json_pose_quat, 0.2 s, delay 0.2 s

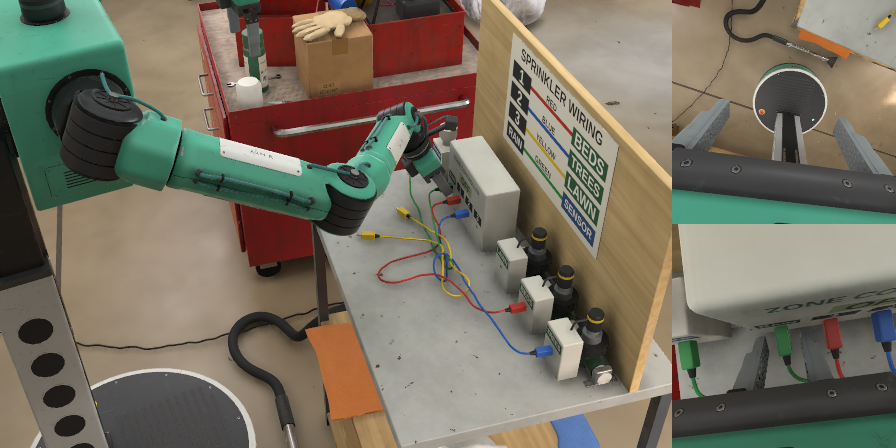R 774 -107 57, 49 -9 -86, -17 -99 0, 34. L 430 124 391, 0 0 -100, 0 -100 0, 110. Base. Camera -29 -1411 1167, 30 72 -62, 91 -41 -4
{"right": {"position": [0.774, -0.107, 0.057], "rotation": [0.023, 0.962, -0.083, 0.259], "gripper": 0.034}, "left": {"position": [0.430, 0.124, 0.391], "rotation": [0.000, -1.000, 0.000, 0.001], "gripper": 0.110}, "base": [0.000, 0.000, 0.000]}

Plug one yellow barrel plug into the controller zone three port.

{"right": {"position": [0.763, -0.106, 0.068], "rotation": [0.021, 0.963, -0.075, 0.258]}, "left": {"rotation": [0.001, -1.000, 0.000, 0.002]}}
